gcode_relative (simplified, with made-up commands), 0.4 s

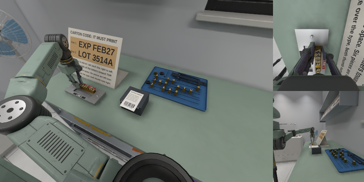R 570 538 868, 0 0 -100, 99 -10 0, 24. Base. Head 21 46. Camera 231 28 1319, 64 24 -73, 35 -94 0

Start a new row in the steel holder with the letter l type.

G91 G1 X0.7 Y-1.8 Z32.0
